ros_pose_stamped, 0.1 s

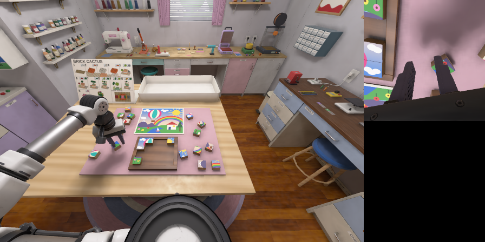R 617 270 86, 0 0 -100, -35 94 0, 30. Base. Camera 251 -5 579, 70 -5 -71, -7 -100 0
pose: {position: {x: 0.6169, y: 0.2696, z: 0.0859}, orientation: {x: 0.176, y: -0.984, z: 0.002, w: 0.000}}
gripper: {position: 0.0301}
base: {forward: 0.0000, left: 0.0000, turn_left: 0.000}

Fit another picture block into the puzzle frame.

pose: {position: {x: 0.6235, y: 0.2791, z: 0.0769}, orientation: {x: 0.219, y: -0.976, z: 0.002, w: 0.000}}
gripper: {position: 0.0461}
base: {forward: -0.0001, left: 0.0000, turn_left: 0.000}
